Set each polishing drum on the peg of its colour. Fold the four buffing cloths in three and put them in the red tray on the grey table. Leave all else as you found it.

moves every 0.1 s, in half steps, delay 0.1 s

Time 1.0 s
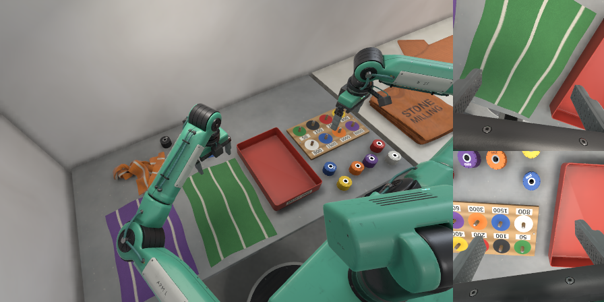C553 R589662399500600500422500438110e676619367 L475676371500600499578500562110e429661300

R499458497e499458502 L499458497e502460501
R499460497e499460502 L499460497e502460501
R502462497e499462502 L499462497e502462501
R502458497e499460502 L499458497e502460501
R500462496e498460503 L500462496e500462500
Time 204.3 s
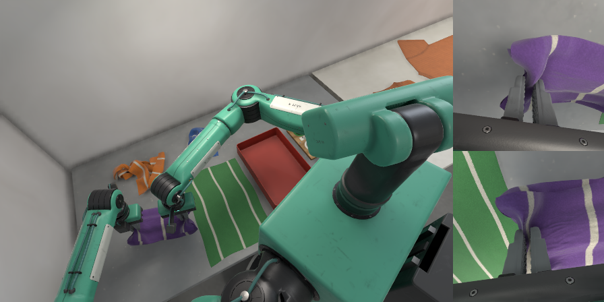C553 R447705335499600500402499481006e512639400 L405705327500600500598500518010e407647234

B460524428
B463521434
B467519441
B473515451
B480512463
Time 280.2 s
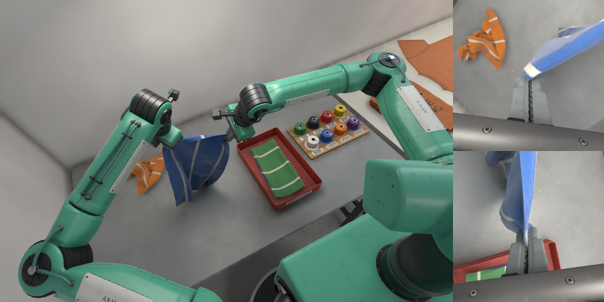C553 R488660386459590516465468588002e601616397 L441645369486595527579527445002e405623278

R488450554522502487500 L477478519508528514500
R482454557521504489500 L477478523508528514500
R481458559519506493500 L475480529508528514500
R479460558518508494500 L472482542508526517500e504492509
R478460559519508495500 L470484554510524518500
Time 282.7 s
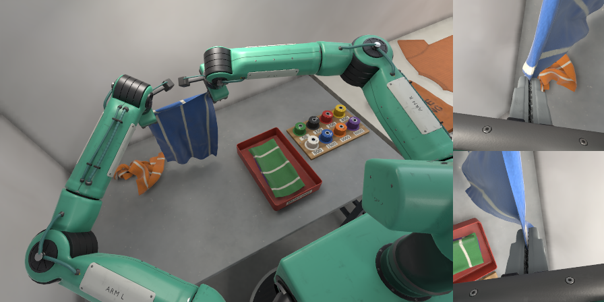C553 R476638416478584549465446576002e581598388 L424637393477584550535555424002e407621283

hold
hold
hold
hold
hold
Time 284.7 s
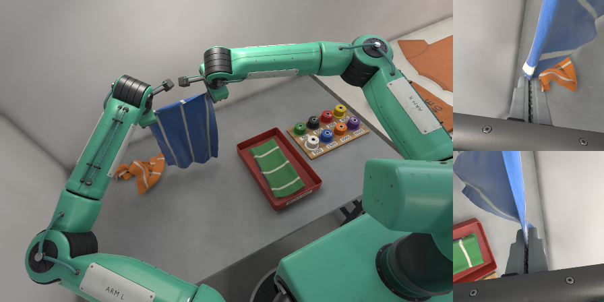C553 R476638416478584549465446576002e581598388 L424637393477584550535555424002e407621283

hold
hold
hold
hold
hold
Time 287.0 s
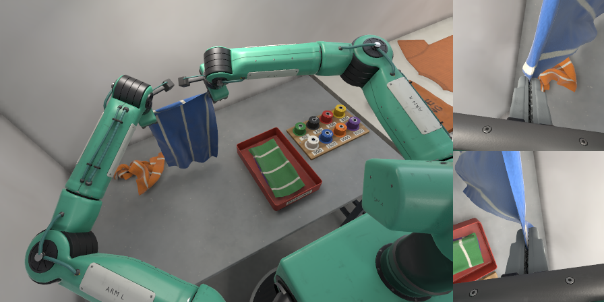C553 R476638416478584549465446576002e581598388 L424637393477584550535555424002e407621283

hold
R504510498 L502510497
R505524496 L503522495
R507538492498500499500 L507538492498500499500
R511544486496500500500 L511548486496500500500
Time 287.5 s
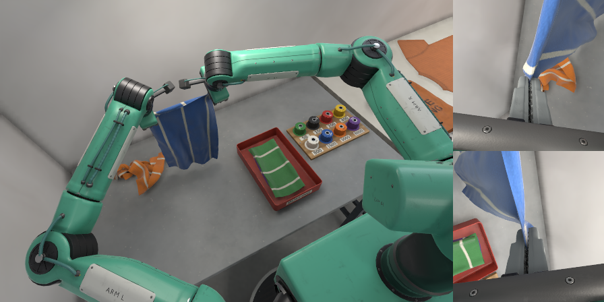C553 R476641416478584549465446576002e581599388 L425640393477584550535555424002e406623282

R522542467492500498500 L518544466492500498500e493510481
R533534450489500495500 L528534447489500495500
R535528439489500495500 L533526438487500494500
R534530436487500494500 L532528435485500493500
R533536443487500494500 L529534440485500493500
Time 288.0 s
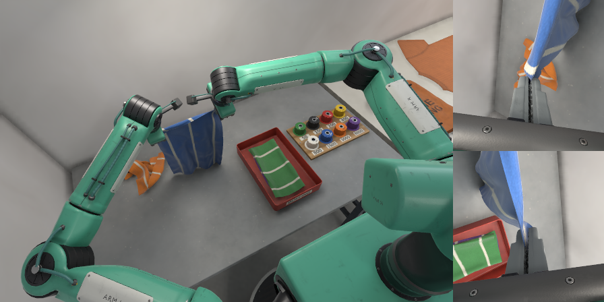C553 R481651406480588543464453580002e585603391 L430651383480588543536548420002e404626277

R529542448487500494500 L526542446487500494500
R528548449488500493500 L527548448487500494500
R527550451488500493500 L526550450487500494500
R526550453489500495500 L526552450489500495500
R525552455489500495500 L525552452489500495500
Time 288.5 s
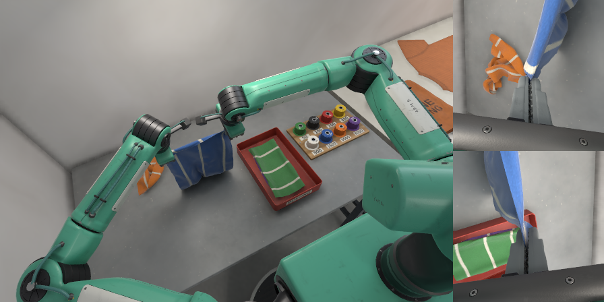C553 R488663392485593533461464585002e587608393 L437663369486593533539536415002e402630270

R525552455489500495500 L522552452489500495500
R525554455489500495500 L521552454489500495500e497514482
R524554453490500497500 L523554455490500497500e497512482
R523552455490500497500e496526502 L524554453490500497500
R524552456490500497500 L522552452490500497500
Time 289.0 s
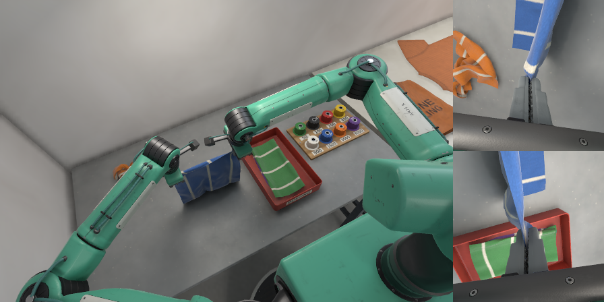C553 R494678379489596524460474588002e588616394 L443678357489596524540526412002e401634264

R525550452490500497500 L523552451490500497500
R525552452490500497500 L523552451490500497500
R524550453490500497500 L523550451490500497500
R525550452490500497500 L522550452490500497500
R525550452493500496500 L524550453492500498500
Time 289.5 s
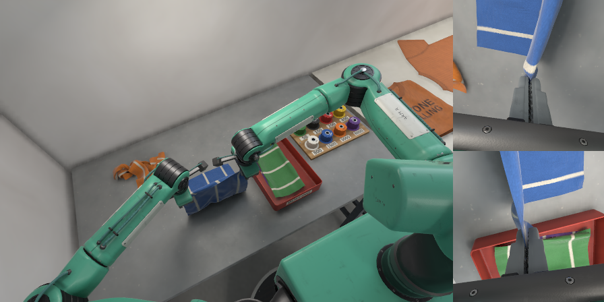C553 R500692367493598516459483590002e587624395 L448692344493598516541518410002e401638258

R525550452493498496500 L523550451492500498500
R524548453492500498500 L523550451492500498500
R524550453492500498500 L523550451493500496500
R525550455492500498500 L522550452492500498500
R525550452492500498500 L522550452492500498500
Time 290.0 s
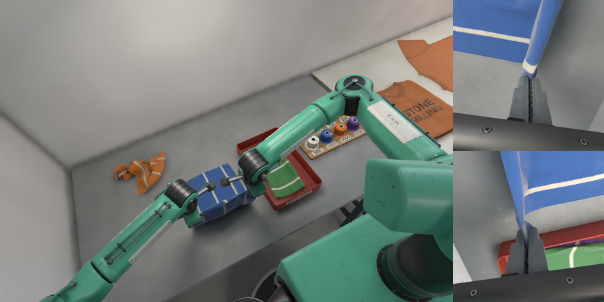C553 R506706354496600509459490591002e586633394 L454706331496599509541510409002e401643252

R524550453494500499500 L522550452492500498500
R525550452495500497500 L523550451494500499500
R525548452495500497500 L523550451495500497500
R524548453494500499500e491532492 L522550452
R523548455496500500500 L522550452496500500500e502514489
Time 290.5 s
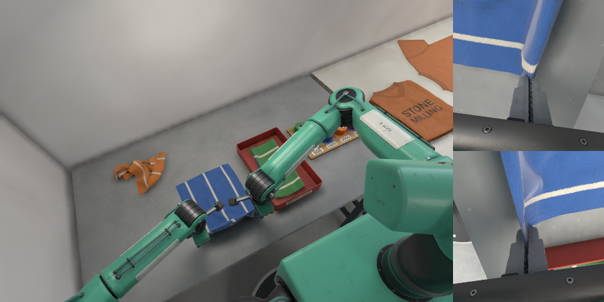C553 R512720342499600503459496591002e584643393 L460720319499600504541504409002e402648247

R521546457 L520544456496500500500e503510495
R521540461498500499500 L518538462
R516530470497500498500 L514530469498500499500
R511522478 L512522477
R507512488 L507512488
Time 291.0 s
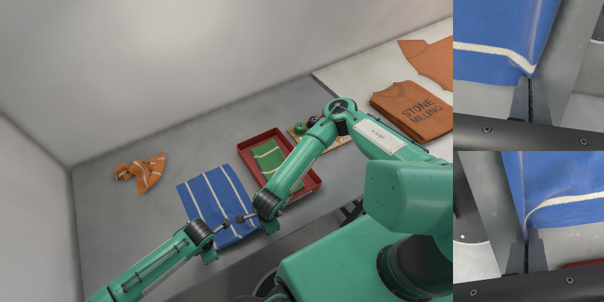C553 R516732331500600501459499591002e582652390 L465731308500600501541501409002e402651244

hold
hold
L500498500
R503498499499500502514 L501498498497500501515
R505496496499500502512 L503498495497500501512
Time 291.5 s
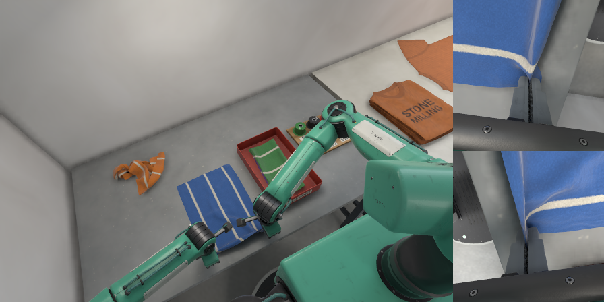C553 R517734329500600500459500591002e581653390 L465733306500600500541500409004e402652244

R506496490500500500524 L506496490500500500514
R507496488 L507494488
R507496485500500500512 L507494488500500500516
R507496488 L507496488
R506492490 L507492488
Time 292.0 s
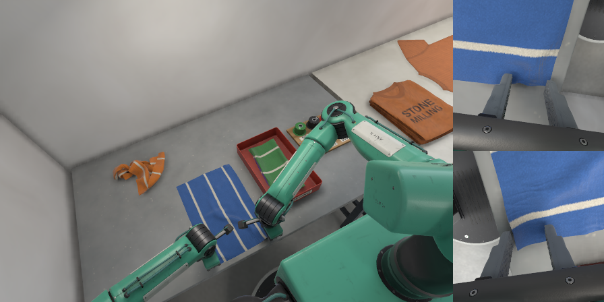C553 R518733327500600500459500591039e581653390 L466732304500600500541500409040e402651243

R506476494 L505476491
R503456499 L502456501
R494444517 L494442517
R486442538 L486442538
R477462561 L477462561
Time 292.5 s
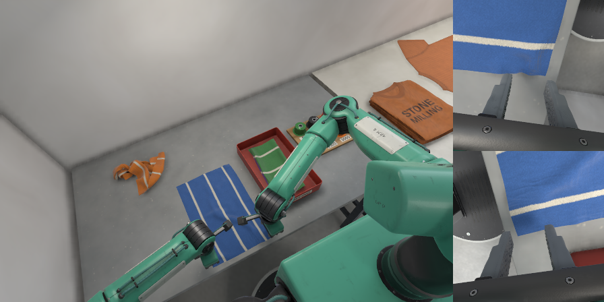C553 R517723329500600500459500591039e581649391 L466723305500600500541500409040e402648241

R468488576 L469486577
R466500582 L466498582
R467498581 L467500578e501500548
R474498562 L474498562502500501500
R482498541 L483496543
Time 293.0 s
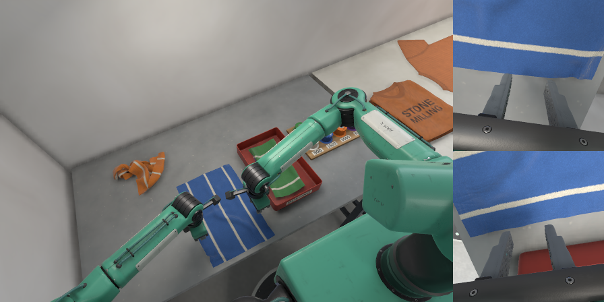C553 R509720349500600499459501591039e586643394 L457720326500600499541499409040e402648252

R493498519 L492498521
hold
L503498499
R503498499
hold
hold
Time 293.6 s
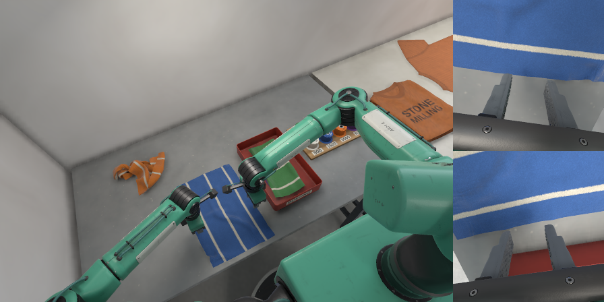C553 R507720353500600500459500591039e587643394 L455720330500600500541500409040e402648256

L504498500
hold
hold
hold
R503526490 L504526486
R505554480 L507554474
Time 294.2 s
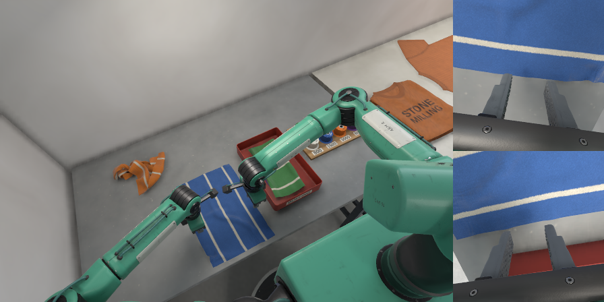C553 R507721353500600500459500591039e587643394 L455720330500600500541500409040e402648256

R506564475 L506564466
R505558477 L507560469
R507544485 L505544480
R505526496 L504524493
R503514499 L503512499
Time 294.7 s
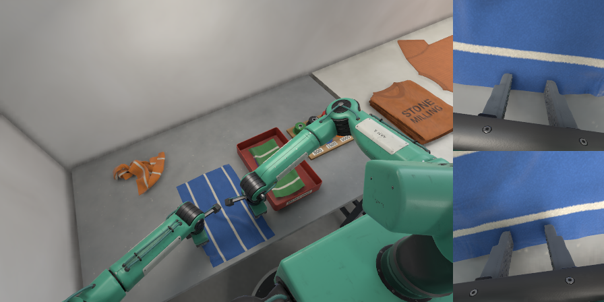C553 R508736348500600500459500591039e584652391 L456735324500600500541500409040e403653252

R503508499 L503508499
L503504499
hold
hold
R503504499500500500491 L501504498500500500490
L501504498500500500490
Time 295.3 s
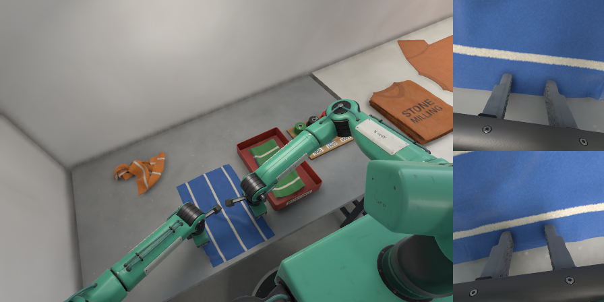C553 R508737348500600500459500591039e584653391 L456737324500600500541500409040e403654253

hold
L502504501500500500503
R503504499502500501494 L502504501500500500495
Re497496501
hold
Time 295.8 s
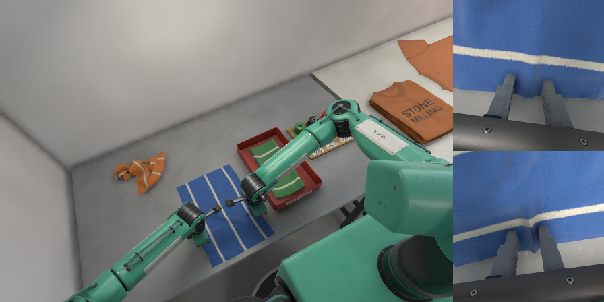C553 R508737348500600500459500591025e584653391 L456737324500600500541500409026e403654253

hold
R502506501500500500493 L501504498500500500492
hold
hold
hold
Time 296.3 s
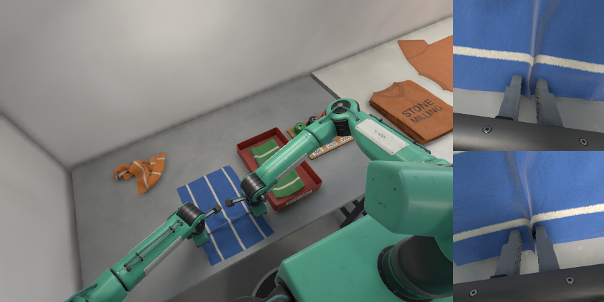C553 R508737348500600500459500591018e584652391 L456737324500600500541500409018e403654253

R503504499500500500494 L501504498500500500494
hold
hold
hold
R503504499502500501495 L501504498500498500495
hold
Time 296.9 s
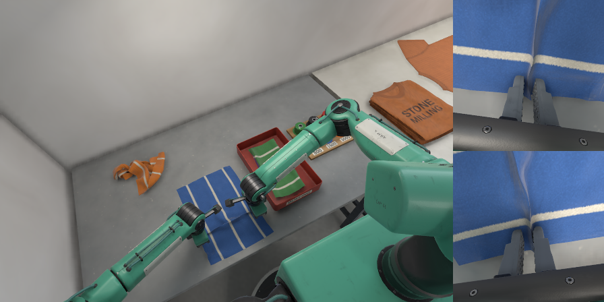C553 R508737348500600500459500591012e584652391 L456737324500600500541500409012e403654253

hold
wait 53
R503494499 L501492498
R503480499 L501478498
R502464501499500502495 L502462501500500500495e496480502
R501454503 L501452503
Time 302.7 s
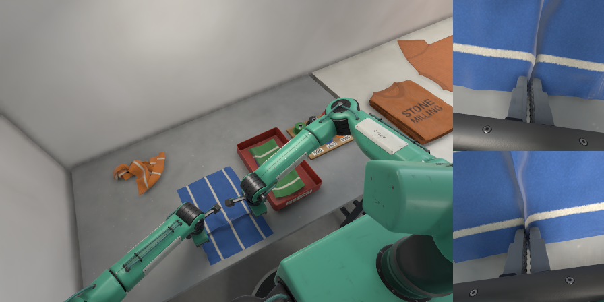C553 R508735349500600501459500591005e584651391 L456735324501600500542500409005e403653252

R500446507 L500446507
R498444511 L497444512
R495444516 L495442516
R492444516 L494444517
R494442517 L494442517
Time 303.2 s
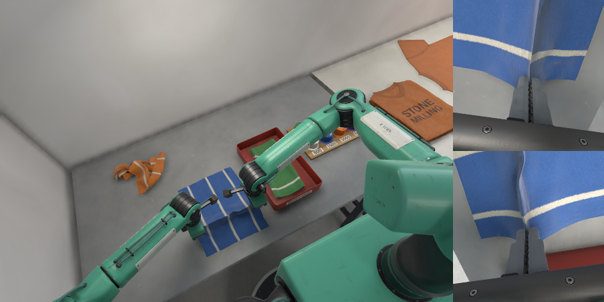C553 R507721351499600500459500591002e586643393 L455721326501600500542500409002e402648252

R496444519 L494442517
R496444519 L496444519
R497444520 L497444520
R499448518501500498500 L499448518
R500456516 L500454516
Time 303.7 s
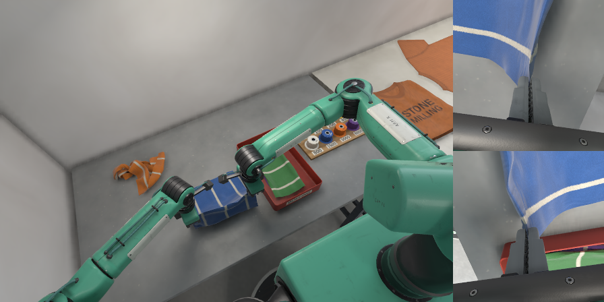C553 R505706356499600500459500591002e587634395 L453706332501600500542500409002e401643255

R499466513 L499464513e500484516
R501474510 L501476510
L502486504
R503494499
L503498499
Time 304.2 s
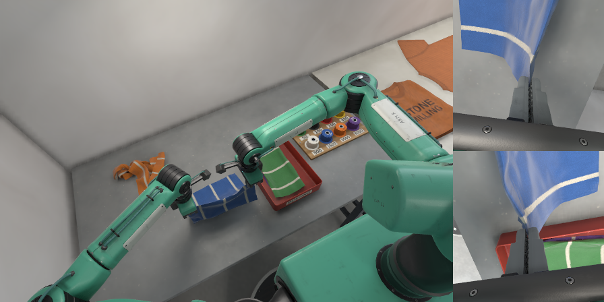C553 R504698360500600500459500591002e588630395 L452697335501600500542499409002e401640258

L503498499
hold
hold
hold
hold
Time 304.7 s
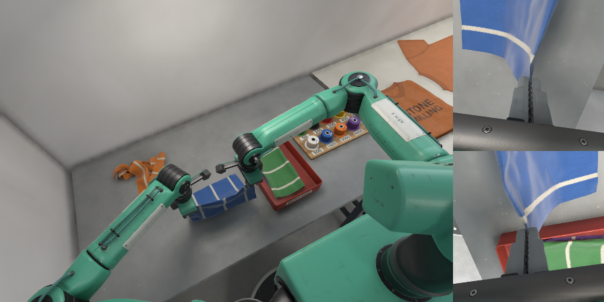C553 R504698360500600500459500591002e588630395 L452697335501600500542500409002e401640258

hold
hold
hold
hold
hold
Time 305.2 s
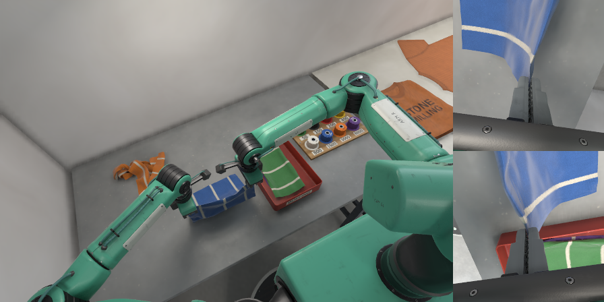C553 R504698360500600500459500591002e588630395 L452697335501600500542500409002e401640258

hold
hold
hold
hold
hold
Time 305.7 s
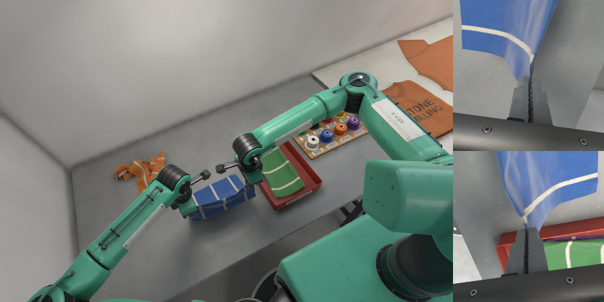C553 R504698360500600500459500591002e588630395 L452697335501600500542500409002e401640258

R503484499 L500484504
R502466501 L497466510501502503500
R502448504500502500500 L496446514
R503436507500504500500e503462499 L497434517500504500500
R503424507500508500500 L494422522500508500500
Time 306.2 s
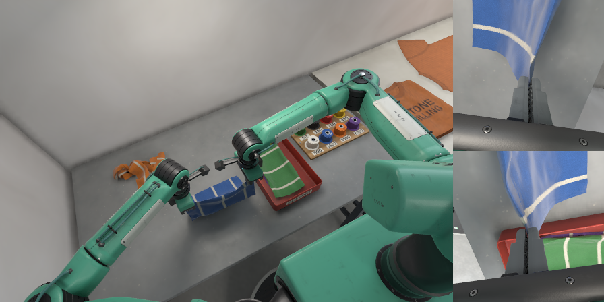C553 R504691360500600500459500591002e589627395 L451691337500600500541500409002e401638259

R504416505500512500500 L492418525500512500500
R507416500500518500500 L493416531500516500500
R510422495500522500500 L494420536500522500500
R516434489500526500500 L499432539499528502500e509472547
R519446484500530500500e504482498 L505444543499530502500e512474549
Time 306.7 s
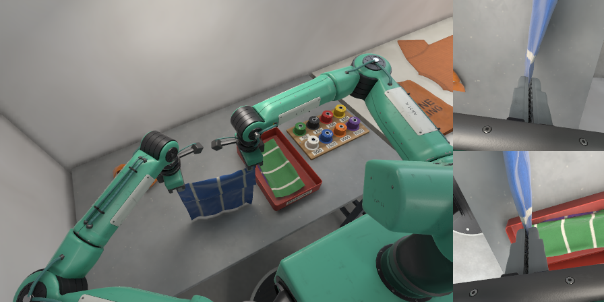C553 R505670361500600500472500596002e590614395 L449670345501600500528500404002e402631266

R519456481500532500500e505472496 L508456545500532500500
R517466480500532500500e506466494 L511464544502532501500
R514472481500532500500 L513472543502532501500
R514480481500532500500 L515478544500532500500
R512486484500532500500 L518486548500532500500
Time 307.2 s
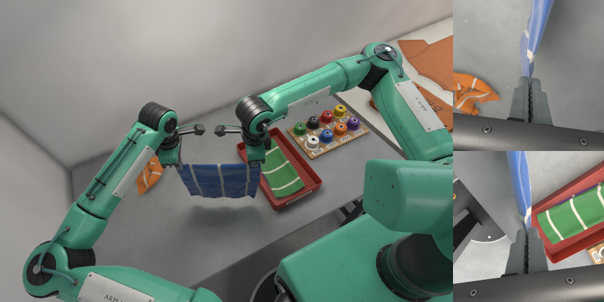C553 R508659356500600500501500600002e593606394 L450659357500600500499500400002e405626279

R513492487500532500500 L521492550502530501500
R512494488500532500500 L525494551502530501500e523472547
R512494488500532500500 L528494550502532501500e527464549
R511494490500532500500 L530492551502532501500
R510496492499530502500 L534494551502532501500
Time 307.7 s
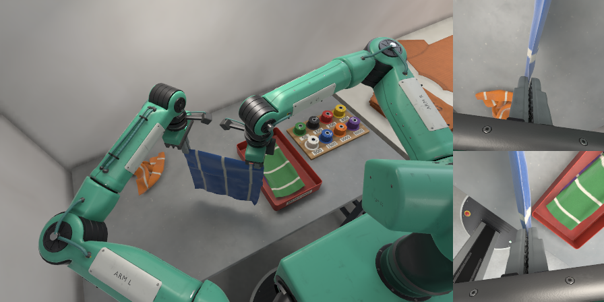C553 R511657353500600500531500595002e593603393 L455657371500600500469500405002e411621292

R510496495499530502500 L536496552500532500500
R509496496500532500500 L539496552500532500500
R508496498500532500500 L543496552502530501500
R510498499500532500500 L548496552502530501500
R512498503500532500500 L552496553502532501500
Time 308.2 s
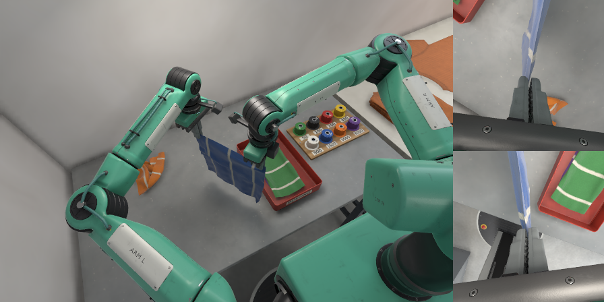C553 R513656352500600500557500582002e595600393 L465656386500600499443500418002e420620307

R513498506500532500500 L557496553502532501500e551492554
R516498508500532500500 L561498553502532501500e557488556
R517498510502530501500 L565498551502532501500
R521498515500530500500 L569498551500530500500
R526498518500528500500 L574496552501528498500
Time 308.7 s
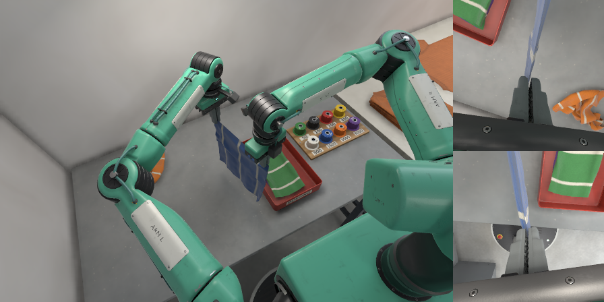C553 R516656354500600500579500562002e599599393 L480656401500600499421499439002e434618322

R536498522500524500500 L577498547502524501500
R542498523500520500500 L577500542502520501500
R549500523500514500500 L574500536503514499500
R550502521501508498500e556502501 L566502531503510499500e562496533
R541504518501506498500 L550504521e551496524
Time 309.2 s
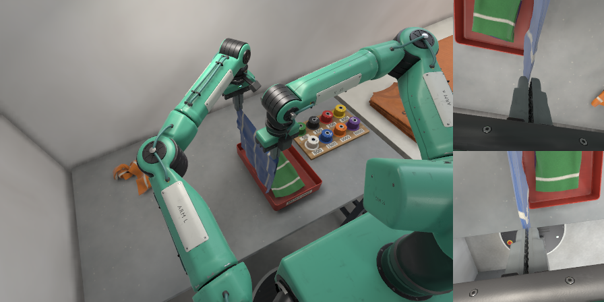C553 R526656361499600500590501544002e612599394 L500656414500600499410500456002e454618335

R530502511 L536502515502502501500e541500518
R516500505 L517500506e524500510
hold
hold
hold
